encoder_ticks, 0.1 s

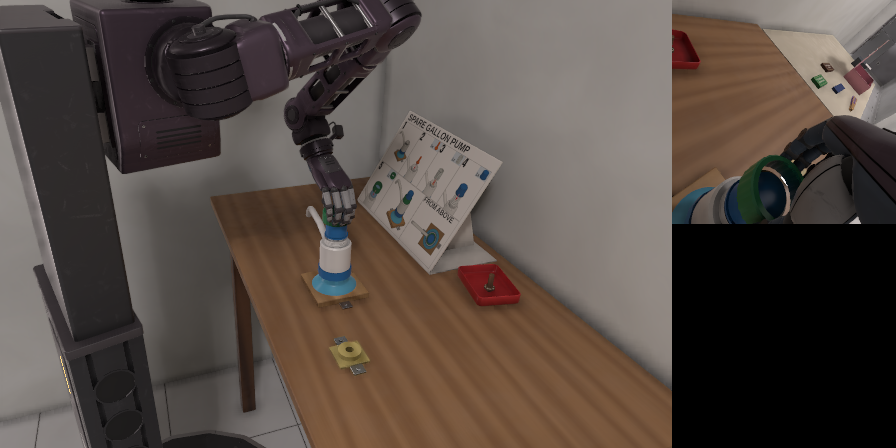R joints 104 -2 -136 114 98 -78 -166, 351 -57 177, 0 0 -100, 1 -100 0, 49, tips 13 8 105, 18 70 105, 3 69 105, -11 63 103, -23 65 92. Torso joints 782. Base. Camera -197 -795 637, 53 71 -47, 81 -58 3
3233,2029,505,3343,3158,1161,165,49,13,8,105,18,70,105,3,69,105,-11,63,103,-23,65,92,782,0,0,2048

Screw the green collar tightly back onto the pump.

3182,2030,498,3316,3120,1154,175,34,14,22,104,17,60,104,3,64,104,-11,63,103,-23,65,92,781,0,0,2048
